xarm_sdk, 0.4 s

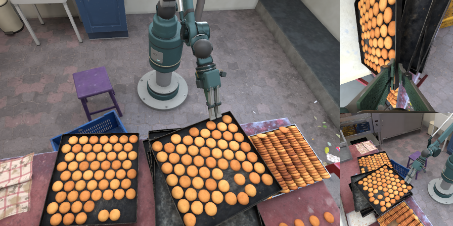R 595 668 205, 37 59 -72, -38 -61 -70, 11. Camera 1141 712 991, -46 -23 -86, -56 83 7
arm.set_servo_cartesian([595.0, 668.4, 205.1, -135.7, 0.2, -31.9])
arm.set_gripper_position(58)

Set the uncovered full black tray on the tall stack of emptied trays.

arm.set_servo_cartesian([659.3, 676.6, 204.1, -135.1, 0.0, -33.2])
arm.set_gripper_position(40)
